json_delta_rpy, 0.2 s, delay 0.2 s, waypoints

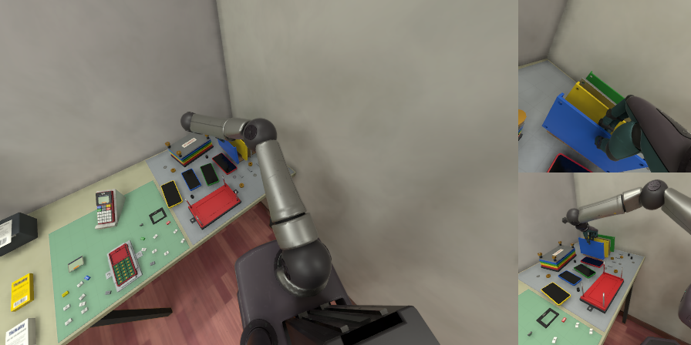R 729 109 980, 7 -14 -99, 44 -88 16, 0, tips 15 34 124, 23 50 125, 6 48 125, -10 41 57, -22 41 51. Base. Camera 15 134 1598, 58 -17 -80, -28 -96 0

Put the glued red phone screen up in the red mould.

{"arm": {"position": {"x": 5.7, "y": -19.0, "z": 13.2}, "rotation": {"roll": -2.6, "pitch": -1.3, "yaw": -2.8}, "thumb": {"thumb_x": 1.7, "thumb_y": 14.5, "thumb_z": -5.4}, "index": {"index_x": -1.4, "index_y": -5.6, "index_z": -2.4}, "middle": {"middle_x": -1.2, "middle_y": -7.6, "middle_z": -4.8}, "ring": {"ring_x": -0.2, "ring_y": 2.2, "ring_z": -1.2}, "little": {"little_x": -0.1, "little_y": 1.3, "little_z": -0.2}}, "base": {"forward": 0.3, "left": 0.0, "turn_left": 0.0}}
